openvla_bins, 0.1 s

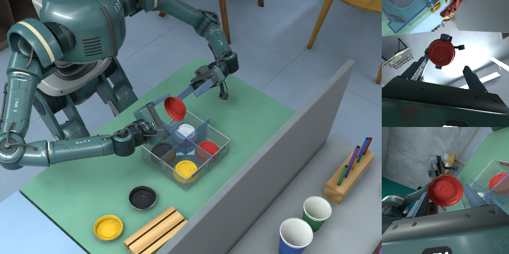R -55 -52 1504, 64 -46 61, 45 87 19, 82. L -7 -98 1528, -64 56 -52, 56 -12 -82, 91. Base. Camera 2072, 3 -66 -75

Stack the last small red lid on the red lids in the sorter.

131 123 127 134 132 124 185 128 128 128 128 128 128 212 128 128 128
